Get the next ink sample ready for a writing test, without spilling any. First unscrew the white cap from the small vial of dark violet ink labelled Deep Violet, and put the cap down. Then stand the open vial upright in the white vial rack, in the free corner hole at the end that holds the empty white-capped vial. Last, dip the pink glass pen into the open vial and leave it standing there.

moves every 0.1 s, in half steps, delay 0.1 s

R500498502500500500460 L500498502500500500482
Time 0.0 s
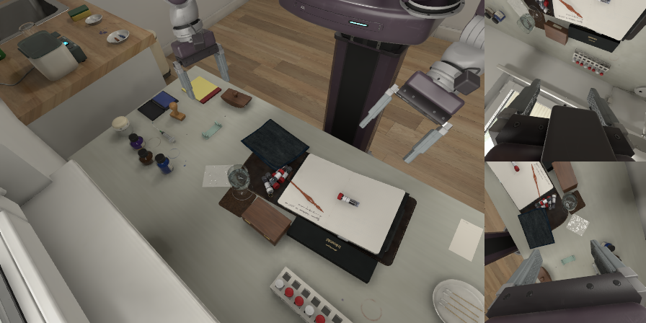C555 R462620390511597478418497443094e488515437 L553618332435565461569530435094e593515374

R490500502500494506460 L498496498502496502500
R474502505498484514462 L496494492506490504500
R450506506499470528500 L490492484512480510500
R424508506499456542500 L483488474520468513500
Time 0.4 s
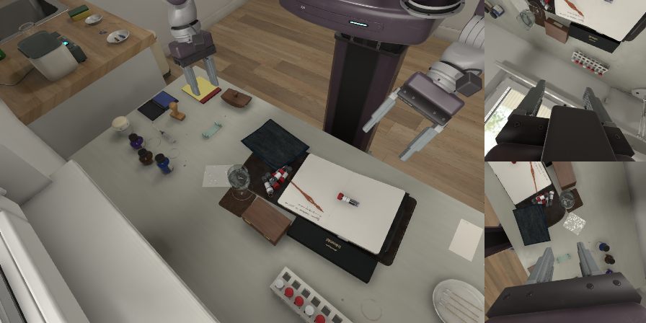C555 R458621390506597479423491437036e487515437 L552618330436565460572534439076e592514374

R412506505500448550500 L477484467527458517500
R410500503502442552500 L473482465529454521500
R412494497502440554500 L471480467529454525500
R418490490504440554500 L471478469529454527500
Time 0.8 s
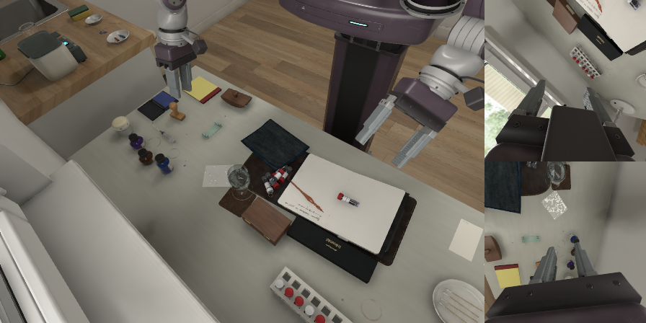C555 R440622390481595476460470413036e485517437 L547615323440565453580553471076e588513373

R426484486504440552500 L469478471529454527500
R431480480506440552500 L465478475529456527500
R439476476506440552500 L463478479529456529500
R447474474506438552500 L463476481529456531500
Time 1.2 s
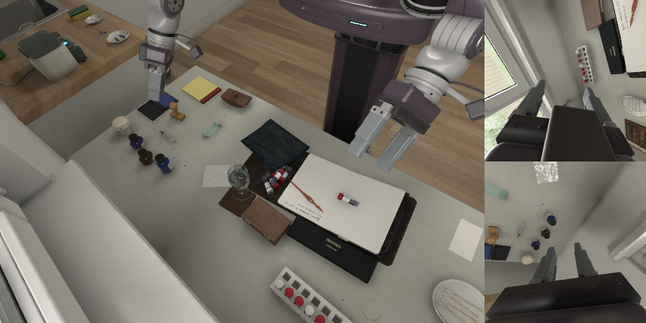C555 R424619386460585466513468406036e483519438 L539610317443564448570571511076e582511373

R453470471506438552500 L462476485529458531500
R463470469506440552500 L460478489529460533500
R475468465506440552500 L460478493529460533500
R483468463506438552500 L460478495529460533500
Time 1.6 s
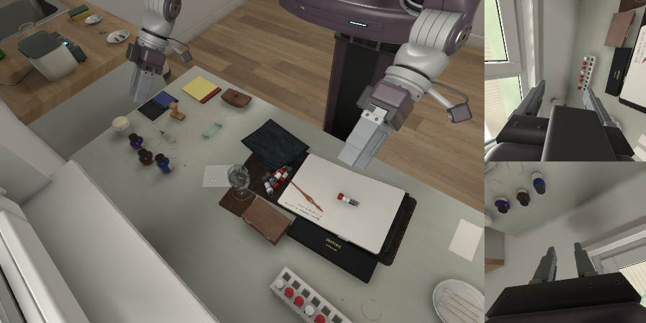C555 R415614379450570449561486422036e480522439 L531606314445562444542578546076e578509375

R495468462504438552500 L458476497529460535500
R505470464504440552500 L456478501531460535500
R515470466502440552500 L456478505531462535500
R523470465500440552500 L454478507531464535500
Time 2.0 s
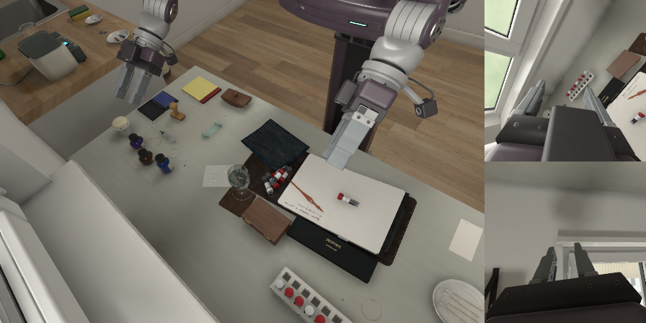C555 R414608371454554429588518457036e478525440 L521602314447562442505571570076e573508377

R533472469498440550500 L454480511531464535500
R541474473496440550500e474506499 L454480513531464537500e488498508
R551476478494440550500 L455484519533466533500
R560476484492440550500 L457488527533470527500
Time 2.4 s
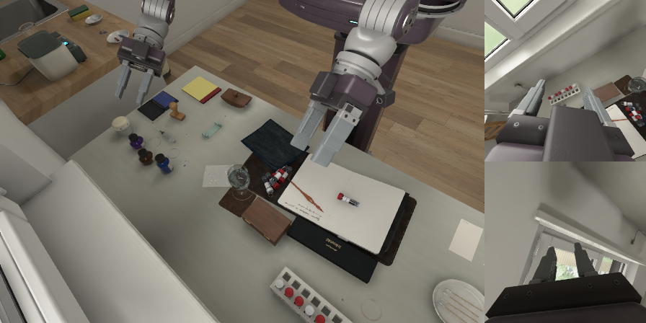C555 R421602364472539412586551495036e474527441 L511598316446561442468549581076e569507380

R568478494488438550500 L463504543534478513500
R576478502483438549500 L472518561536490499500
R570482508483446543500 L482526567534498489500
R560486512483456533500 L494524562528504483500
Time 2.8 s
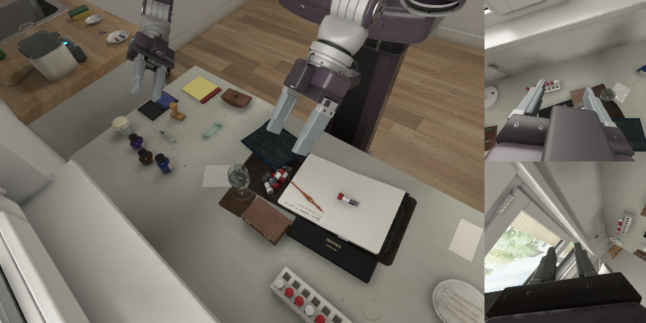C555 R435598363501525403558579521036e471529442 L503600326450572452454525585076e566505383

R552488514485462526500 L500522554521506481500
R549488517485464522500 L502520552519506481500
R545490519487470518500 L497512548518506483500
R539492519486474516500 L497510542514504488500
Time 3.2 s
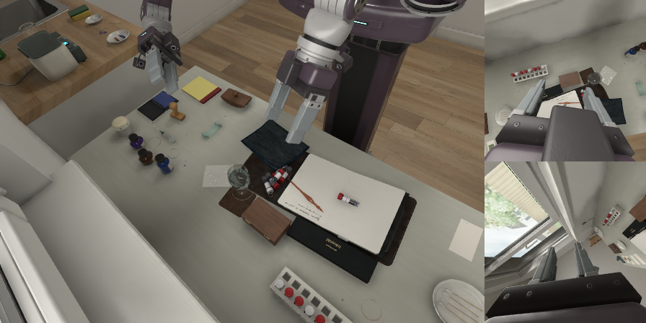C555 R445596366523517404535590525036e469532444 L503604337458584466459516590076e563504385

R537492519486476514500 L499508540512504490500
R537492521486476512500 L501508538512504490500
R535490521486478512500 L501506538512504490500
R547486533481468519500 L493504544514508492500
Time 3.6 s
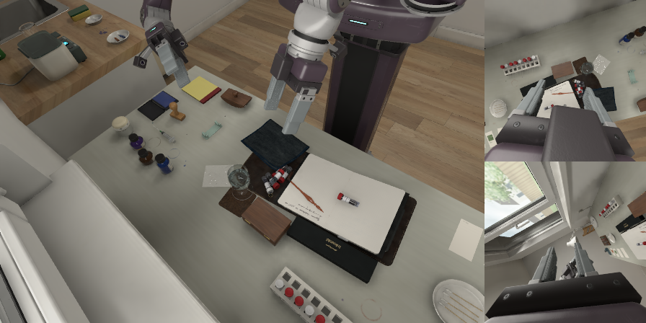C555 R453594370537511408521596520036e468534444 L503606345464590475463511592076e561503387

R566482554471454525500 L480498557516512498500
R566482560469454521500 L474494553516514502500
R549486549474466515500 L477492537510510504500
R531490529484480508500 L485494518504506504500
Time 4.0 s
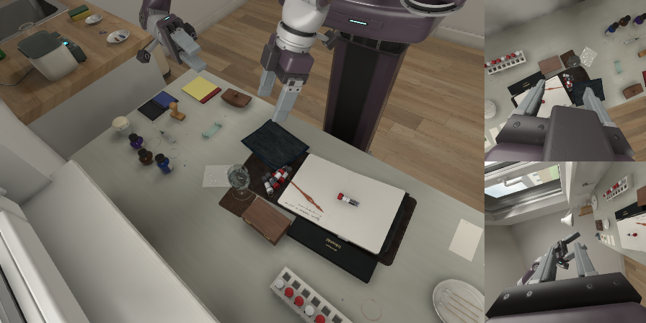C555 R464591380560502420503600505036e467536446 L498606355465593487470502595076e560503389

R514494512494490502500 L494496508502504504500
R506498502
R504500500500498500500
hold
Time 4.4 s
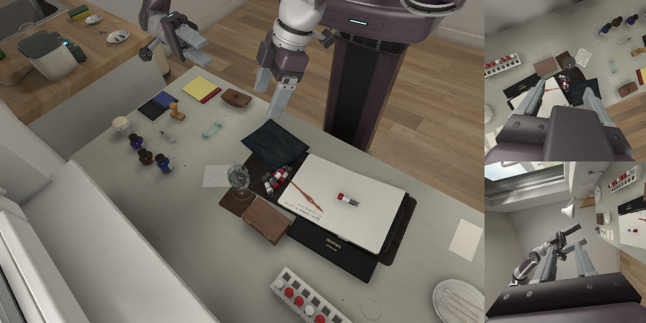C555 R467591383565500424500600500036e466537446 L497606357463592489472500596076e560504389

hold
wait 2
R504496502 L504496500
L506496500
R504496500
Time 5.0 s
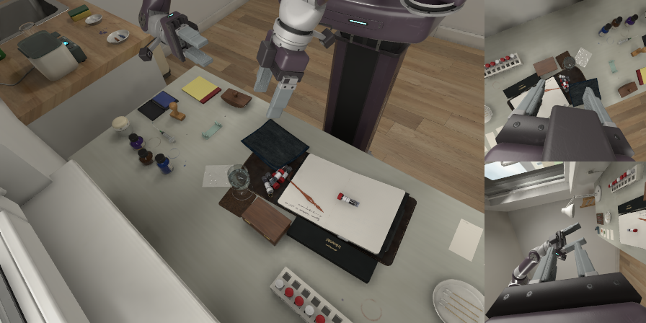C555 R467590383566500424500600500036e466537446 L497605357462592489472500596076e560504389

R504498500
hold
hold
R502500502 L502502502
R502508502e500510500 L502508502e498510500
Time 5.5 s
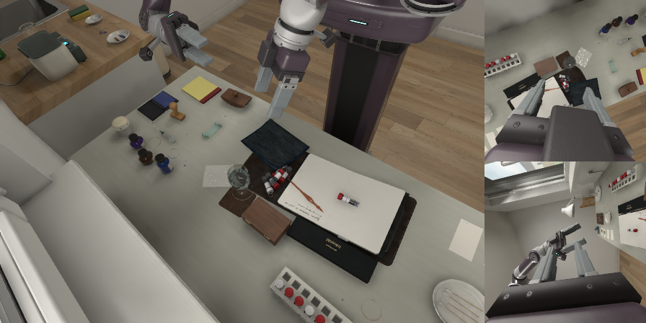C555 R467590383566500424500600500036e467537446 L497605357463592489472500596076e560503389

R504518500e500522500 L502518502e498520500
R504526500e500532500 L502526500e500532500
R502534500e500538500 L502536500e500540500
R502544502e498546500 L504544500e498546498
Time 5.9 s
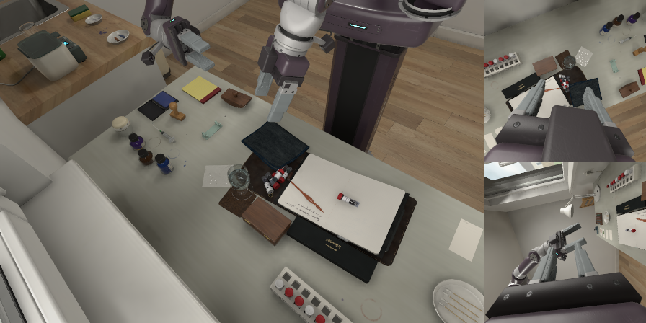C555 R467594383566500424500600500036e467541446 L497609357463592489472500596076e560507389

R502552502e496552498 L502552502e494548496
R502550500e496550498 L502550500e494548496
R502544500e498546498 L502544500e498546498
R504542500e500546500 L504542500e500544500
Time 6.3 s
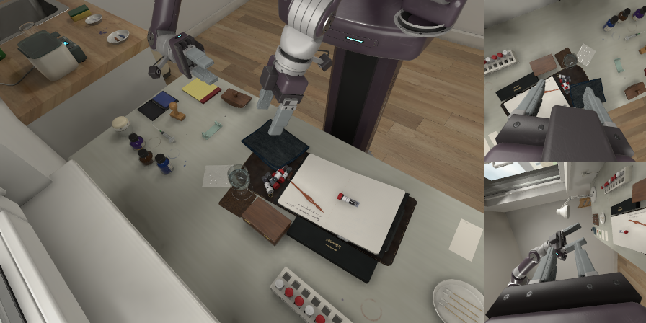C555 R467605383566500424500600500036e466551446 L497620357463592489472500596076e559517389

R504542502e500546500 L504542502e498546500
R504542502e500546500 L502542502e498546498
R502540502e500544500 L502540500e500544500
R502540500e500544500 L502542500e500544500
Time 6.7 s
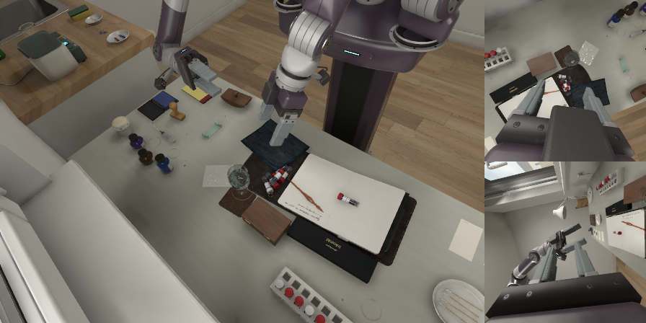C555 R467614383566500424500600500036e466560446 L497629357462592489472500596076e559527389

R502542500e498546498 L502542500e498546498
R502540500e498544498 L502540500e498544500
R502540500e498544500 L502540500e498544500
R502542502e500546500 L502542502e498544500
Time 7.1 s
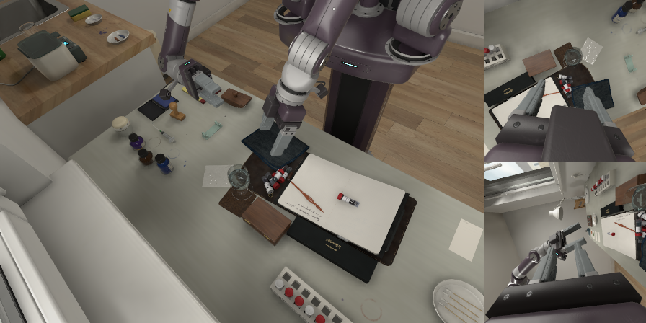C555 R467623383566500424500600500036e466570446 L497639357463592489472500596076e559536389

R504544502e500546500 L502544502e498544498
R502540500e500542500 L502540500e500542500
R502540500e498544498 L502540500e500544500
R502540500e500544500 L502540500e500544500
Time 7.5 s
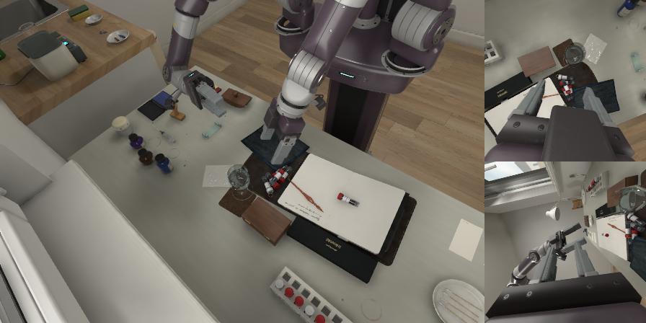C555 R467633383565500424500600500036e466579446 L497648357463592489472500596076e559545389

R504540502e500544500 L502540502e500544500
R502540502e500544500 L504542502e498544500
R502542500e498544500 L504542500e498544498
R502540500e498544498 L502540500e498542498
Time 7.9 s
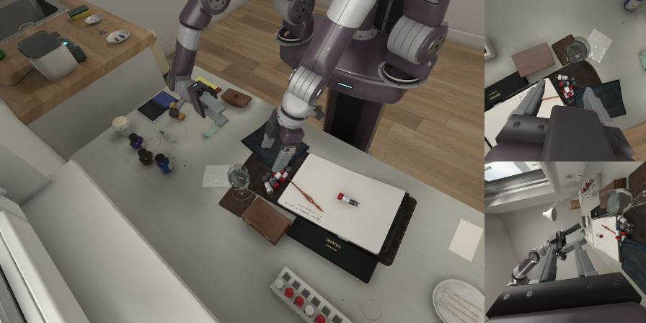C555 R467642383566500424500600500036e466588446 L497657357463592489472500596076e560554389

R502536500e500540500 L500536500e500540500
R502530502e502536502 L502530502e502538502
R502522502e502528502 L502520500e504530504
R502510500 L502510500e502518502
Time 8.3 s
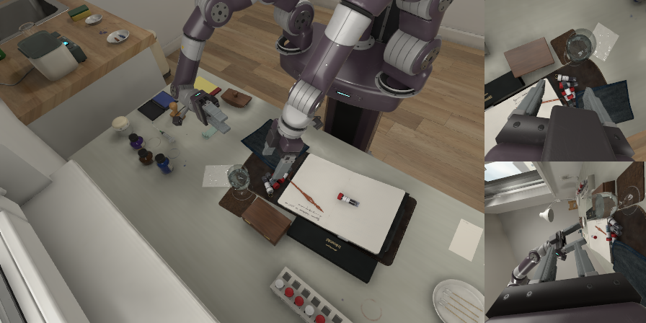C555 R467650383566500424500600500036e466596446 L497665357463592489472500596076e560563389

R502502500
hold
hold
hold
hold
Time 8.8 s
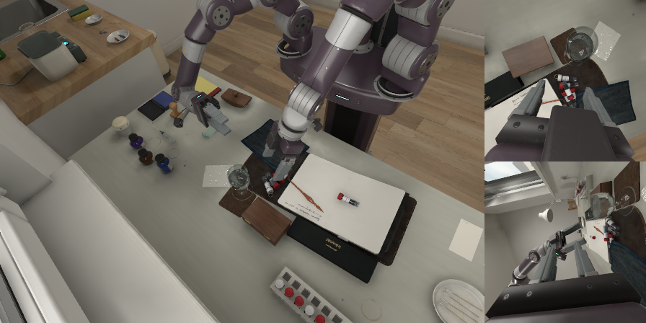C555 R467651383566500424500600500036e467598446 L497666357462592489472500596076e560565389

L498514502500498500500
L490532502500496500500
L480556503500494500500
L474572503500494500500
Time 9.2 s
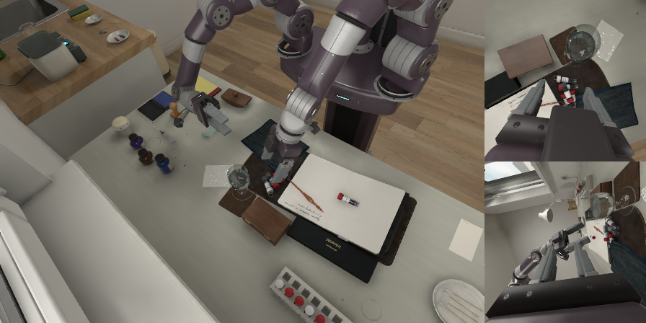C555 R467651383565500424500600500036e467598446 L495671357463592488470500596076e558567388

L476568503500494500500
L482552501
L492530500
L498514502
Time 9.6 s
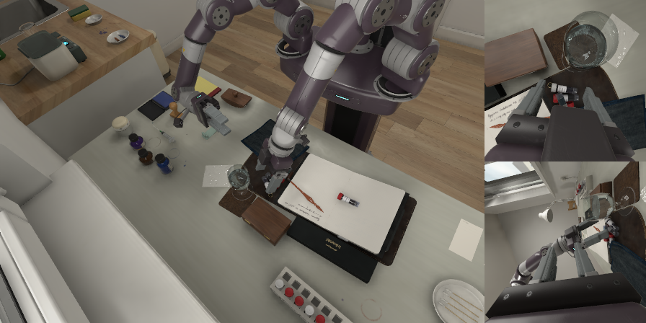C555 R467651383565500424500600500036e467598446 L490685357464592487467500594076e549576385

hold
L500500500
hold
hold
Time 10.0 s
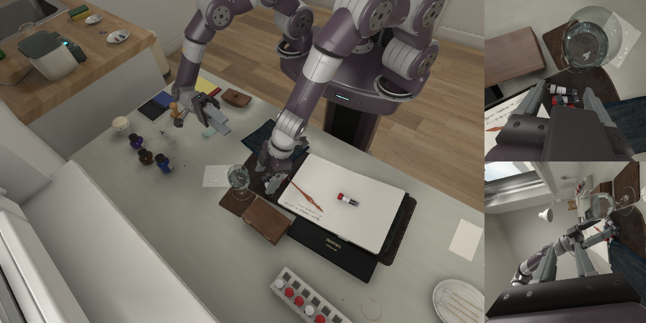C555 R467651383565500424500600500036e467598446 L490686357464592487467500595076e548577385

hold
L500504500
L500510498
L498518498
L498524498
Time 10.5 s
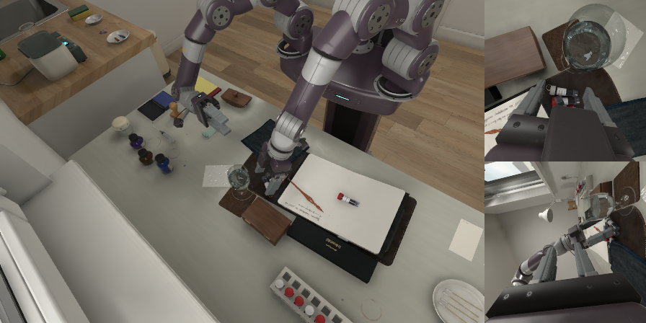C555 R467651383565500424500600500036e467598446 L490687357464592487467500595076e547578384

L498524500
L500518500
L502512500
L502508500
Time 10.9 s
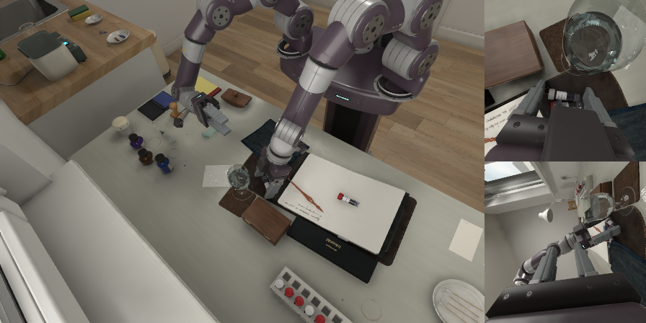C555 R467651383565500424500600500036e467598446 L489692357464592487467500595076e546583384

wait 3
L502500502
hold
L502498500
hold
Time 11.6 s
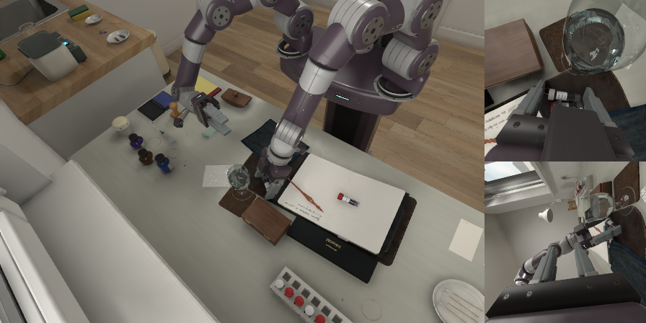C555 R467651383566500424500600500036e467598446 L489693357463592487467500595076e546583384

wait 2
L502498502500500500495
hold
L500498500500500502495
hold
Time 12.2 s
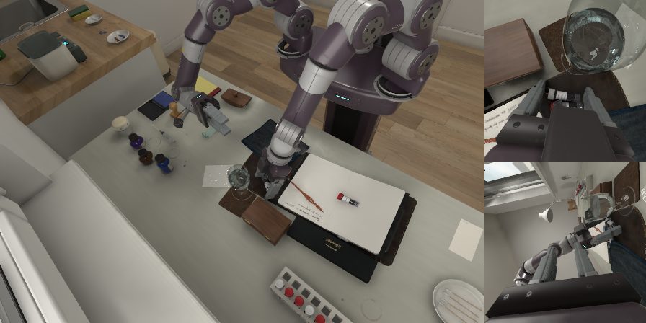C555 R467651383566500424500600500036e467598446 L489692357464592487467500595076e546583384

L502498500
L504498502500500500495
hold
L502498500500500500495
